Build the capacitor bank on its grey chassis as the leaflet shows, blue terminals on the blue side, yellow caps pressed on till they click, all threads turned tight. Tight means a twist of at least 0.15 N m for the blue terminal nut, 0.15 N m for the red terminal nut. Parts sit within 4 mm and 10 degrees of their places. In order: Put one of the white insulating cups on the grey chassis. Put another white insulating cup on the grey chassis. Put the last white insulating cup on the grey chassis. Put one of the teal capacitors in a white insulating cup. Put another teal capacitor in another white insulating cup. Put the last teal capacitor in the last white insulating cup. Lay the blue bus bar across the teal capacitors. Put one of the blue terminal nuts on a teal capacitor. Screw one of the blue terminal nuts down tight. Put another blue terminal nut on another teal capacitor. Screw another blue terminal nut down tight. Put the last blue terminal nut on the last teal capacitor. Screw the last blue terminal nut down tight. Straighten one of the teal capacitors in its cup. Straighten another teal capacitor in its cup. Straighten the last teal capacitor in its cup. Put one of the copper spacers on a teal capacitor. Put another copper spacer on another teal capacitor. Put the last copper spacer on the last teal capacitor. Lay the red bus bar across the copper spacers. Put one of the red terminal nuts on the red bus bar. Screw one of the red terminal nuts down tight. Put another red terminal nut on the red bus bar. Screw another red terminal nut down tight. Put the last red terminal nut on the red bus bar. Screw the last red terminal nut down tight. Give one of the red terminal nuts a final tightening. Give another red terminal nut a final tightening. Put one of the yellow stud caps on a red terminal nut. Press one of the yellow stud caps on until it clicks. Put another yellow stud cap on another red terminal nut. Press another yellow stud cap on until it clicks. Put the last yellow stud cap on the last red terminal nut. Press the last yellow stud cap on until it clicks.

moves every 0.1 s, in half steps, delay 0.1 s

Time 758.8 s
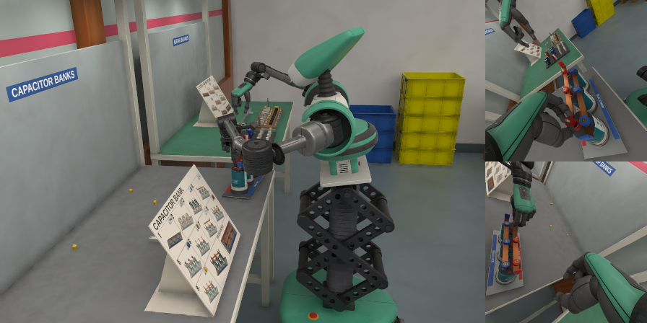C521 R497628745500600499413499450016t515525624i515569626m506544574r490540566l479539559e588614787 L488660669500600500494500400013t515465624i524435625m506438625r490460562l479460556e510618565

Lr500500497l500500498
hold
Lr500499498l500499498
L502498499500502500500
L502498499500512500500
L500498500500522500500r500499498l500499499
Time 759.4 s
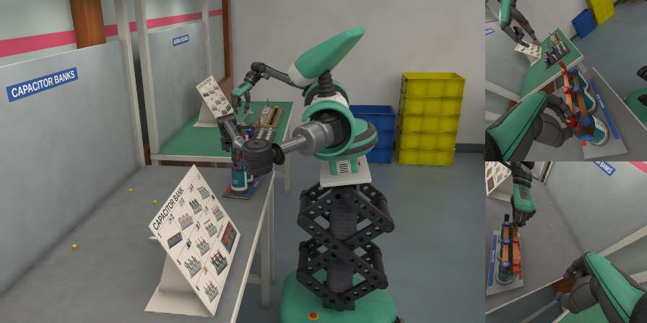C521 R497628745500600499413499450016t515525624i515569626m506544574r490540566l479539559e588614787 L488659669500600501493501400013t515465624i524435625m506439625r490459558l478459552e510618565

L500498500500528500500
L500498500500530500500
L502498499498530501500t501482493r499498499
L502498499498530501500
L502498499500530500500t500481493i498511497
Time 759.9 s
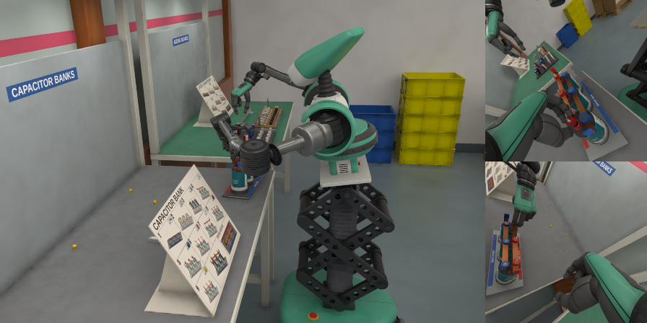C521 R497628745500600499413499450016t515525624i515569626m506544574r490540566l479539559e588614787 L488659669500600500468500405012t516464624i524434625m506440625r490457556l478458551e507620570

L502498499500530500500t500478491i498513496m499510495
L502500499500530500500t501476490i498515496m499511495
L502500499500530500500t501475489i498516495m500511494
L502498499500530500500
L502498499500528500500t500475489m500510495
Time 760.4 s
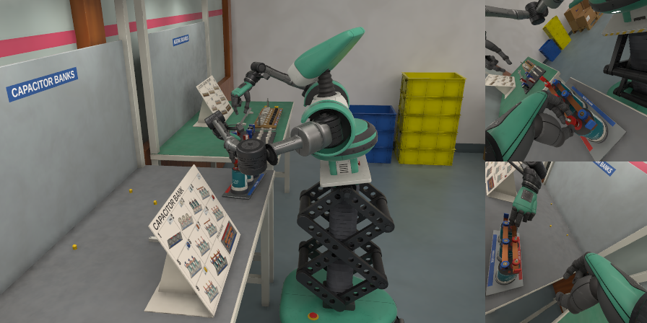C521 R497628745500600499413499450016t515525624i515569626m506544574r490540566l479539559e588614787 L488659669500600501445500417011t517464624i524434626m506441624r490457556l478458551e505622575

L500500497500518500500
hold
hold
L502498499500500500500
Lt498475489
hold
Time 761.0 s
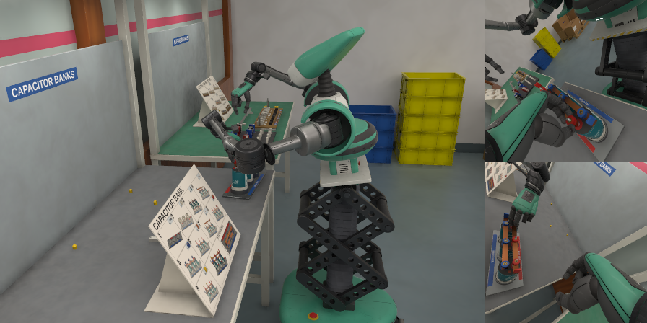C521 R497628745500600499413499450016t515525624i515569626m506544574r490540566l479539559e588614787 L488660669500600501436501423011t517464624i524434626m506442624r490457556l478458551e504622577

hold
hold
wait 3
Lt497477490i498516495m500509496
Lt498488496i499508498m500504498
Lt501500500i500499500m499500500
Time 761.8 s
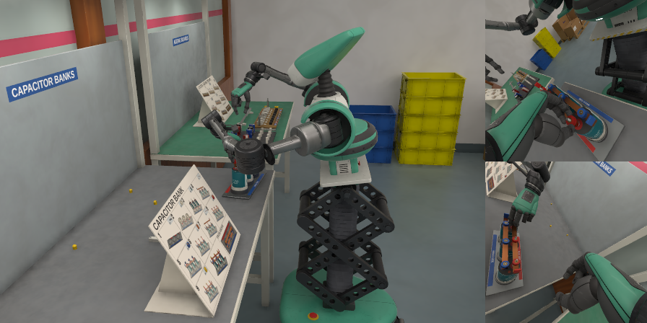C521 R497628745500600499413499450016t515525624i515569626m506544574r490540566l479539559e588614787 L488660669500600501436501423011t517464624i524434626m506442625r490457556l478458551e504622577

Lt500501500m500499500
Lt500501500i500498500m500498500
L500500500t500501500i500498500m500498500
Lt500503500i500497500m500497500
Lt500504500m500496500
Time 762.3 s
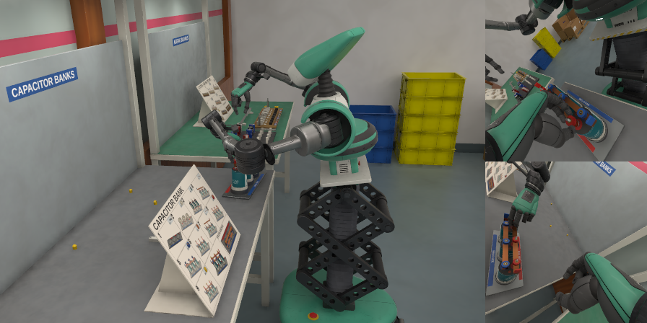C521 R497628745500600499413499450016t515525624i515569626m506544574r490540566l479539559e588614787 L488659669500600501436501423017t517467624i524431626m506439625r490457556l478458551e504622577

Li500499500
Lt499503500i500502500m500497500r500501501l500501501
Lt499503500i500504500r500501502l500500503
Lt499502500r500502506l500501504
Lt499502500m500499500r500501504
